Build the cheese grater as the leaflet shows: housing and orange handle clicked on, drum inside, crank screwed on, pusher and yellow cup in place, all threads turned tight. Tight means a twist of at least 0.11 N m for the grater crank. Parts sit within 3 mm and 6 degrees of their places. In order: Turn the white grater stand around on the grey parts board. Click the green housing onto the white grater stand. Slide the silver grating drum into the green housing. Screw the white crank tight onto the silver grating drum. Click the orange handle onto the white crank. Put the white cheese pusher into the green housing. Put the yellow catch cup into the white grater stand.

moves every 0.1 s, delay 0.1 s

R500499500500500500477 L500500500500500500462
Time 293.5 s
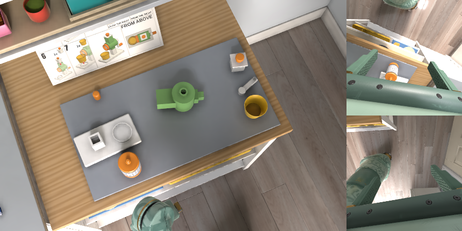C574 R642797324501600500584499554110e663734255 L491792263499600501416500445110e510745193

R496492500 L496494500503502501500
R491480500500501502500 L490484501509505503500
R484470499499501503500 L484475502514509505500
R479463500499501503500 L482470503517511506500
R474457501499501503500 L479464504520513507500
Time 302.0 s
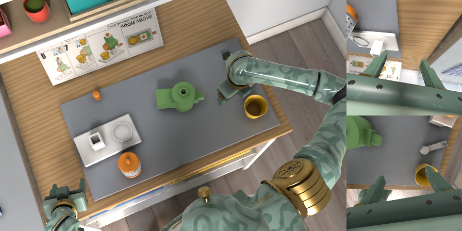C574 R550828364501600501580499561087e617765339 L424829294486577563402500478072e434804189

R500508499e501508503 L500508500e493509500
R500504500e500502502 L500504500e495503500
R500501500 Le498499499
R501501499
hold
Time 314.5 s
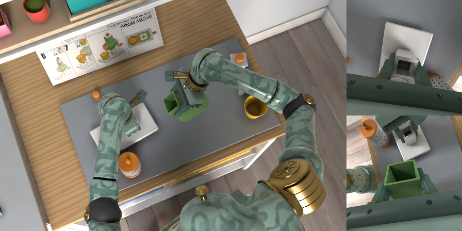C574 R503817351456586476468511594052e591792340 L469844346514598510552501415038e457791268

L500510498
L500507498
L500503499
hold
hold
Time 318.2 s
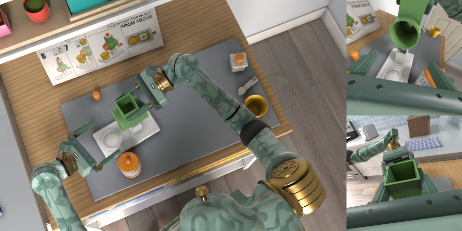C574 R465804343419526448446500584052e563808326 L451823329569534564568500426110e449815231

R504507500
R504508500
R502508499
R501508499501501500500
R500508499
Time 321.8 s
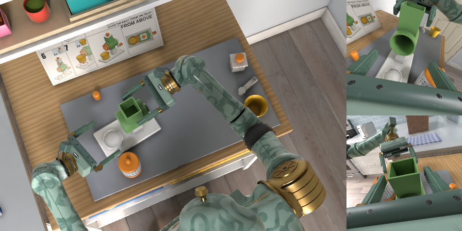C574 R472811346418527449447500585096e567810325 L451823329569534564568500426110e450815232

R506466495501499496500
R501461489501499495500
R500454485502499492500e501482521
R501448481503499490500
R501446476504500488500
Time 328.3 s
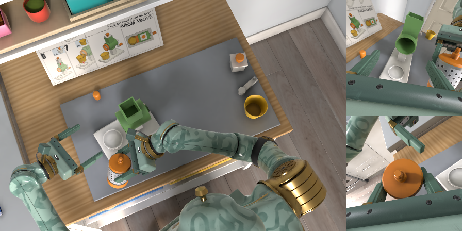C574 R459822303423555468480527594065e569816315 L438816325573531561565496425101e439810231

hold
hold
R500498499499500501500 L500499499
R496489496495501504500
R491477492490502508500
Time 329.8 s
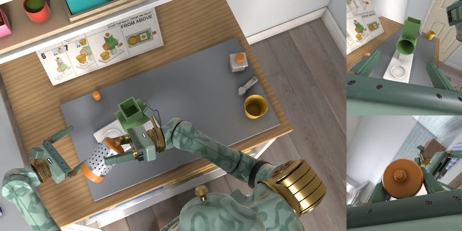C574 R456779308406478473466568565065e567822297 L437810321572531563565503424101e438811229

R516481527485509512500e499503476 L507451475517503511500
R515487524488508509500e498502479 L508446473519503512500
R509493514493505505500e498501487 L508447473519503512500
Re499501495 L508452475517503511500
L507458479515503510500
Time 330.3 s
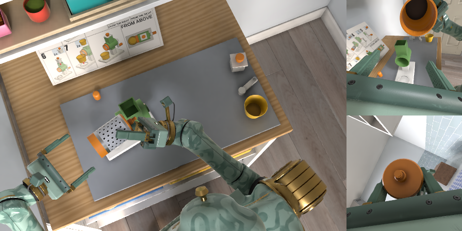C574 R464770320410457495461575554065e567824286 L441785308568525569557540429101e436812220

L505466483512502507500e494497498
L503480490507501504500
hold
hold
hold
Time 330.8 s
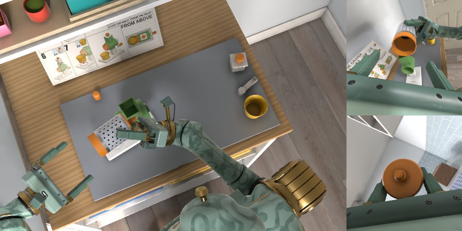C574 R464770320410456496461575553065e567824286 L443771301567521571550558436101e433811218

hold
L508499506500501500500
L516499513
L519498516500501500500e510502516
L518498514e511503516
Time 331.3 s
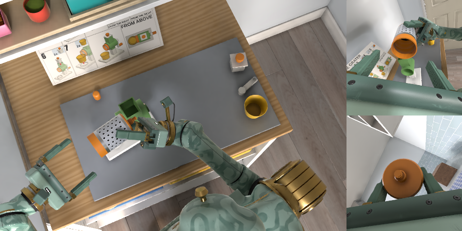C574 R463770320410456496461575554065e567824286 L446771303568521570549558435101e434811221

L516499512500501500500
L514500510
L511500508
L508500505
L505499503
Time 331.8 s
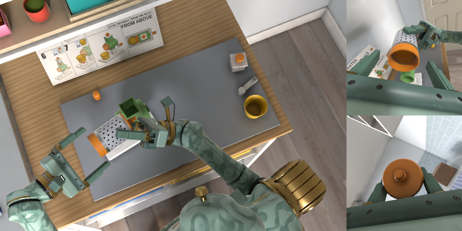C574 R463770320410456496461575553065e567824286 L454770310569521569548558434101e438812227

hold
hold
L500500499500500500460
L500500499500500500460
L500499499500500500460
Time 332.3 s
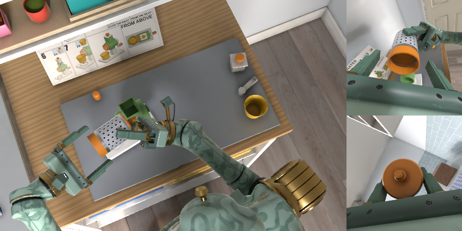C574 R463770320410456496461575553065e567824286 L455770311569521569549558434086e439812228

L501499500500500500490
L501499500500500500490
L500500500500500500490
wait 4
R501499500500500501525
hold
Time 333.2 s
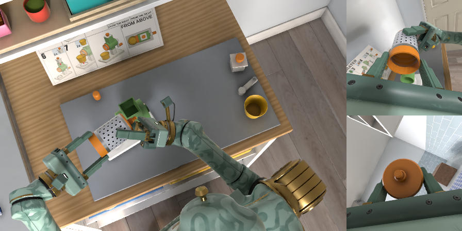C574 R463770320410456496461575553065e567824286 L455770311569521569549558434065e439812228

L501499499
hold
R508504500
R523512501 L500499500
R534517502500500499460
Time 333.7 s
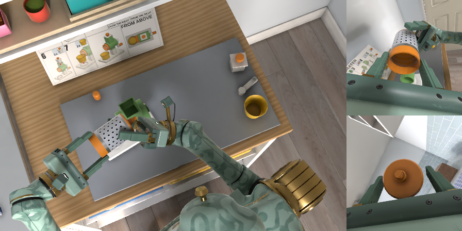C574 R465770321410456496460575553090e568824285 L455770311569521569549558434065e439812228

R536519504499501498460
R531518507497502495460
R526519512494504490490
R523520517492505486500
R523521520492505484500e540489515
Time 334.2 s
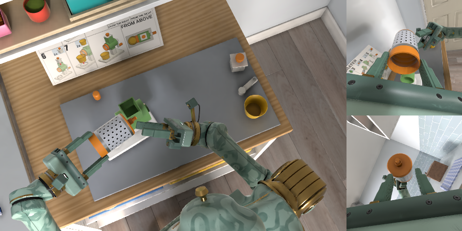C574 R481780324407464500469580551047e586823282 L455770311569521569549558434065e439812228

R523522520492506483500e537487513
R523521519491506483500e532487510
R524521519491506483500e526488506
R525523520490506483500e521490503
R528526522489507481500e519490504
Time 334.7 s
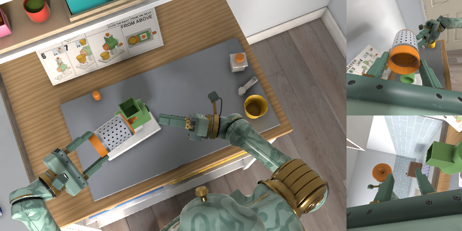C574 R494791334401494514500592539047e605816288 L455770311569521569549558434065e439811228

R531528523489508479500e519489508
R536532526487509476500e521485514
R541535529486509473500e523481523
R544537531485510471500
R546538531484511471500
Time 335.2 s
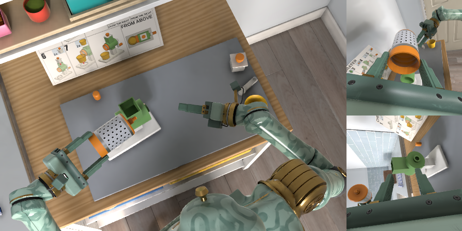C574 R512807348411538524542589516047e616809294 L455770311569521569549558434065e439811228

R548538531484511470500
R549538530484510470500e515463543
R548536529484510470500e507464543
R548535528484510470500e500466543
R548532527485510471500e494471539
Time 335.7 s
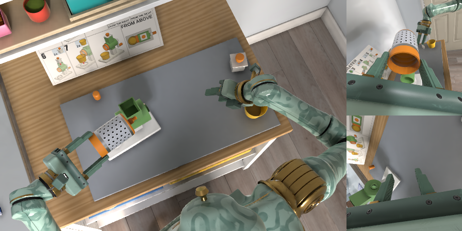C574 R537827364449584520582554482047e625791315 L455770311569521569549558434065e439811228

R545528524486509474500e488482532
R540524521488508477500e483492525
R533520518490507480500e480500520
R523513512493505485500 L500499499501500499500
R510506505
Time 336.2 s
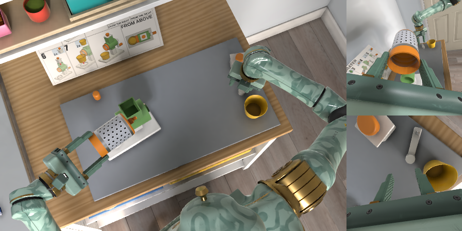C574 R560842377495600502591506460047e619783331 L455770311569521569549558434065e439811228

hold
R500500499
hold
R500507500500500500500
R501518500
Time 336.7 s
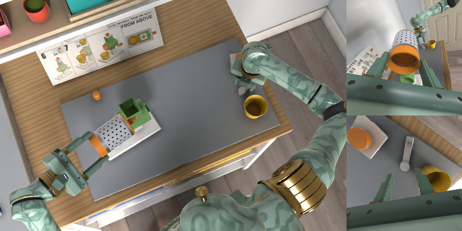C574 R563844379501600499591499458047e617784332 L455770311569520570549558435065e439812227

R501525499
R501526499
R500523500
R500518500
R500511500
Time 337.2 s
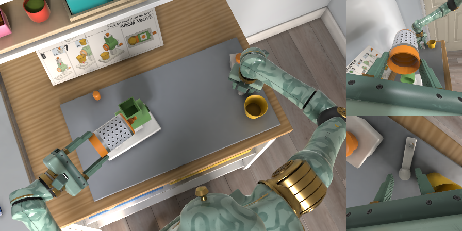C574 R563855379501600499591499458047e614790330 L455770311569521570549558435065e439812227

R500505499
hold
hold
hold
R500499500500501500460
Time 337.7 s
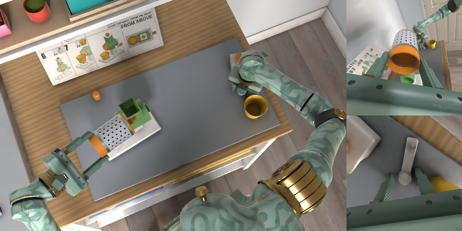C574 R563859379501600499591499458047e613791329 L455770311569521570549558435065e439812227

R500499500500501500460
R500499500500500500471
hold
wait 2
R500486500 L490507505498499499500e501499503
R500473499500499500500 L479514510495497498500e498498503
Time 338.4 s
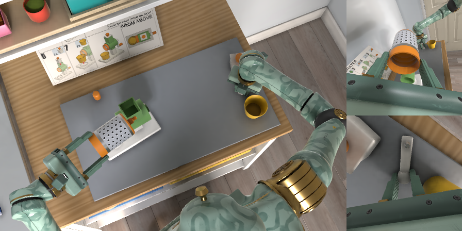C574 R563858379501600499591499458024e613791329 L455770311569521570549558435065e439812227

R495466498497496503500 L470522514493496497500e495496502
R488467495494492506500 L466528515492496497500e494496502
R479468493492488510500 L464536516490496495500e493495503
R472472491490484515500 L463543516488497494500e492494505
R466473489489481519500 L467550513487498493500e493493506
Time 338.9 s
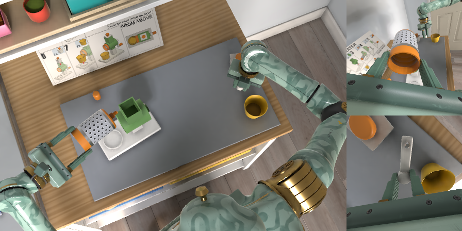C574 R558843377493599492595504468024e615784333 L440783318566526570556545431065e437810229

R461473488490479523500 L473553509487500492500e494493506
R459475488492478526500 L482556504487502490500e495494507
R458478488494479527500 L491556501487504489500e496494510
R457481488496481529500 L502551498488506489500e499494511
R457483488498482530500 L509543497490506490500
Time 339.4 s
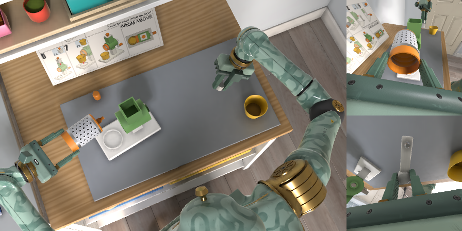C574 R537830371461586468591541501024e607788336 L427811322573530562559518421065e433806233

R459487489500483531500e471526493 L515531498493506492500
R460490490501485532500e468527491 L518520501496505494500
R460493490503487533500e466527488 L522511507
R462495491505490533500 L524503512499500499500
R463499491506492533500 L516499508
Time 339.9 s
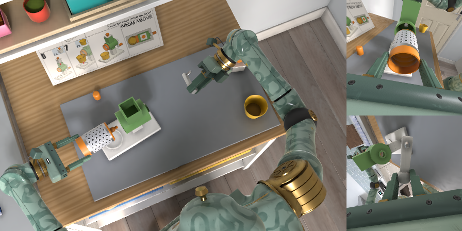C574 R515823365432555451550583524024e592801332 L435827323582526551553501415065e436805239

R465502492506494533500
R467504493507496531500 L500499500
R471507495507498528500
R478510496506499523500
R483510497505500519500
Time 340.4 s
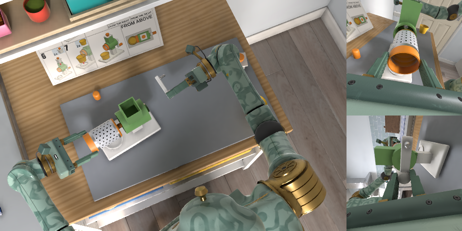C574 R497825362417515446493593536024e572810325 L439827325582526552553500415065e438806239

R491507498503501511500
R497502498
L500499499
hold
L500499500
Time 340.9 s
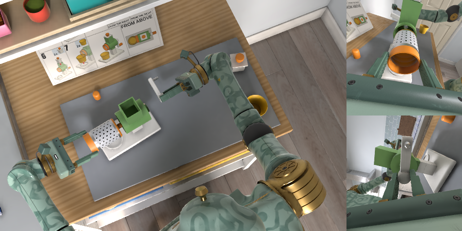C574 R492828361415502447477589540024e565810324 L439827325582526551553500415065e438806239

R500500500 L502498502
L505496504
L507497505
L509499505
L510499506
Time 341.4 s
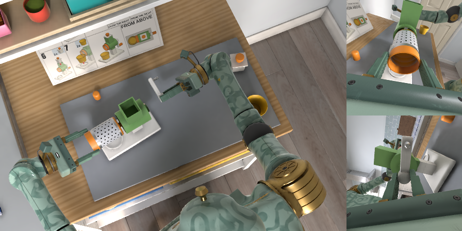C574 R492828361415502447477589540024e565810324 L440826327582526551553500415065e438806240

L512499507
L515499509
L517499510
L518499510
L518499510
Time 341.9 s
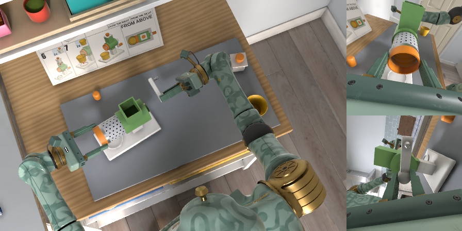C574 R492828361415502447477589540024e565810324 L447826331582526552553500415065e442807242

L518499511
L518499510
L516499509e511500508
L514499508
L511499506
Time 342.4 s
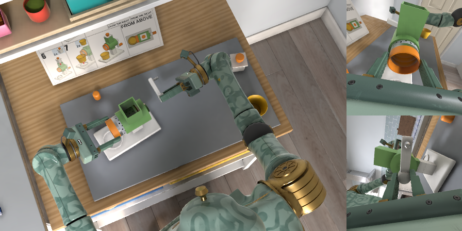C574 R492828361415502447477589540024e565810324 L456826337581526552554500416065e447808246

L508499504
L505499502
hold
hold
hold
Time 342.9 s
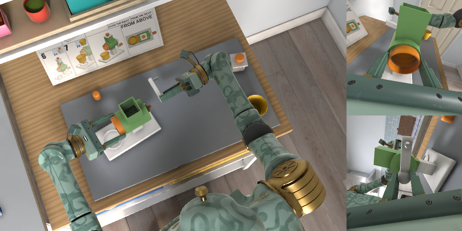C574 R492828361415502447477589540024e565810324 L460826339582526552553500415065e449807247

R495500495498500498500
R490501491496500496500
R488501489495500496500
R489500491496500497500
R491500493498500498500
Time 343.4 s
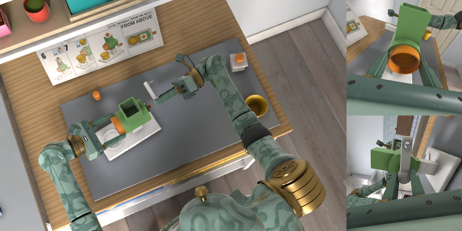C574 R488829357415504447482592535024e564811323 L460826339582526552553500415065e449807247

R494500495499500499500e494503495
R496500496
R496499496
R496499497
R495499496
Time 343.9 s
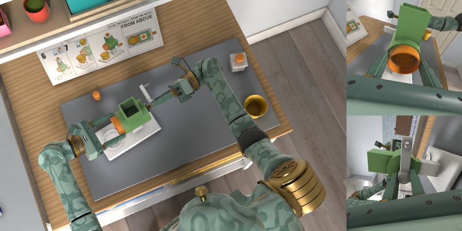C574 R485829356415504447483593534024e562813320 L459826339582526552553500415065e449808247

hold
R496499497498500499500
R497499497489500493500
R497499497478500486500
R497499497473500483500 L504499501
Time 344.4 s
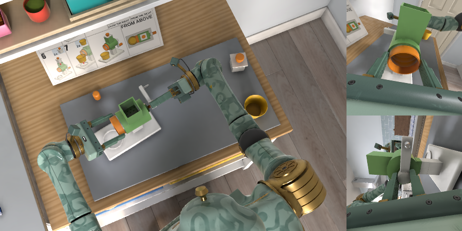C574 R485829355415504447490597524024e562812321 L459826339581526552554500416065e449808247

R497499497471500482500
R496499498471500482500
R496498498471500482500
R496498498472500482500
R496498498472500482500
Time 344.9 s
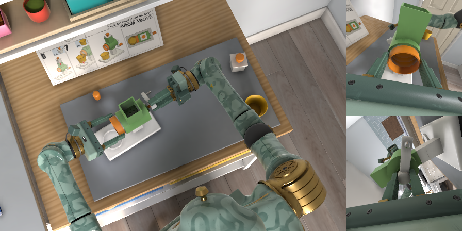C574 R485829355417504445523593472024e566811324 L459826339581527552554500416065e449808247

R496499499472501482500
R496499498471501482500e500498503
R496499498471500482500e500498503
R496499498473500483500e501497504
R498499500483500489500
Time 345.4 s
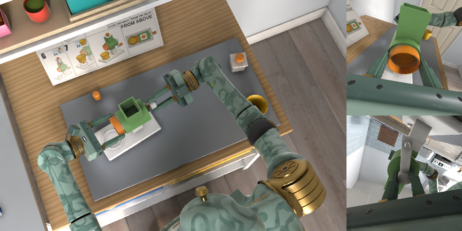C574 R485828355417502444547556432024e568809327 L459826339581527552554500416065e449808246

R500499501
R502499502
R503499502
hold
hold
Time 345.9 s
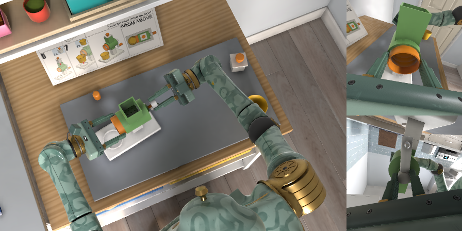C574 R486828356417502444551546427024e569808328 L460826339581526552553500416065e449807247

hold
R507499504503500502500
R513499507507500504500
R512499506516500510500
R507500503526500516500
R504500502531500520500
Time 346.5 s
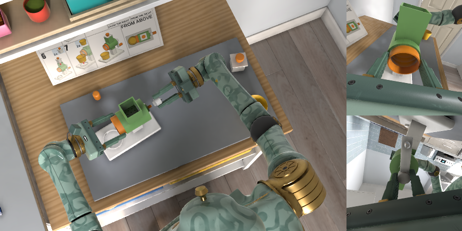C574 R489828358417503444547558433024e570807329 L460826339581526552553500415065e449807247

R504500501532499521500
R504500501533499521500
R504500502533500521500
R504499501533500521500
R504499501533500521500
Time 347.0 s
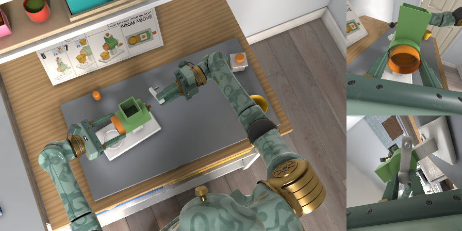C574 R491829359416504445517597481024e568809326 L460826339581526552553500415065e449807247

R504500502532500520500e492504494
R503500502531500519500
R502499500520500512500
hold
hold
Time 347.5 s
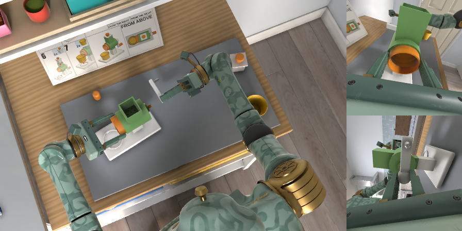C574 R493829360415504447484593533024e565811324 L460826339581526552553500415065e449808247

hold
R492499495500499501500
R485499491
R483500490500500500500
R487500492
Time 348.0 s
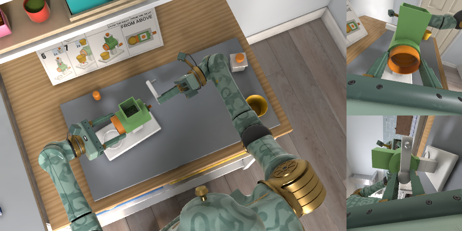C574 R490829359416504446483592534024e564811323 L460826339581526552553500415065e449808247

R492499494
R494499495
R495499496
R496500496
hold
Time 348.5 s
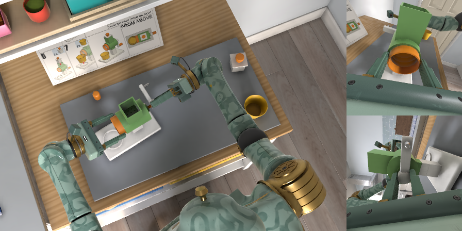C574 R485829356415504447483593534024e561812321 L459826339581526552553500416065e449808247

R497499497498500499500
R497499497489500493500
R497499497478500486500
R497499497473500483500
R497499497472500482500
